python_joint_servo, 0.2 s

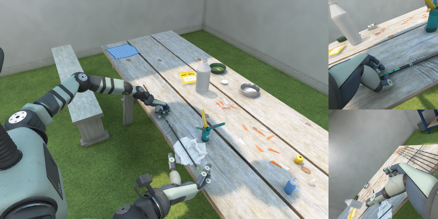R joints 156 90 61 143 48 24 48, 464 -237 1110, 64 77 2, 75 -62 -25, 81, tips 13 -10 103, 18 89 104, 3 90 105, -11 90 102. L joints 97 44 47 61 6 -21 -34, 663 296 759, 5 -52 -85, -100 -6 -2, 8, tips 15 -24 91, 15 -54 92, 5 -37 62, -8 -34 56. Torso joints 605. Camera 264 -516 1571, 33 69 -64, 89 -46 -3
right.servo_j([2.715, 1.569, 1.059, 2.494, 0.838, 0.419, 0.838])
right.gripper.move(0.081)
right.move_thumb(0.013, -0.010, 0.103)
right.move_index(0.018, 0.089, 0.104)
right.move_middle(0.003, 0.090, 0.105)
right.move_ring(-0.011, 0.090, 0.102)
left.servo_j([1.688, 0.768, 0.821, 1.072, 0.101, -0.358, -0.596])
left.gripper.move(0.008)
left.move_thumb(0.015, -0.024, 0.091)
left.move_index(0.015, -0.054, 0.092)
left.move_middle(0.005, -0.037, 0.062)
left.move_ring(-0.008, -0.034, 0.056)
torso.move(0.605)

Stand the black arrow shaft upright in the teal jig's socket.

right.servo_j([2.714, 1.564, 1.058, 2.492, 0.836, 0.420, 0.839])
left.servo_j([1.675, 0.766, 0.825, 1.066, 0.096, -0.363, -0.591])
left.gripper.move(0.006)
left.move_thumb(0.014, -0.025, 0.090)
left.move_index(0.015, -0.055, 0.092)
left.move_ring(-0.009, -0.034, 0.057)
